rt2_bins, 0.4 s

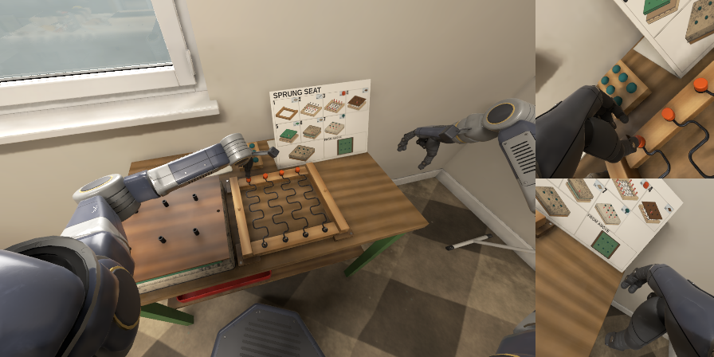R 655 -353 171, 0 0 -100, 90 43 0, 72, tips 15 3 125, 23 90 126, 6 91 126, -10 40 66, -21 39 60. L 581 184 63, 0 0 -100, -97 -24 0, 14, tips 17 -27 125, 15 -68 126, 7 -43 74, -10 -40 66, -22 -39 60. Base. Head 11 50. Camera 111 15 610, 63 13 -77, 19 -98 0

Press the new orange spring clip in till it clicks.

0 128 128 128 128 128 128 62 128 128 128 128 128 128 128 128 128 128 128 128 128 128 128 118 126 118 128 128 128 219 127 128 128 128 128 128 128 128 128 128 128 128 128 128 128 128 128 128 128 128
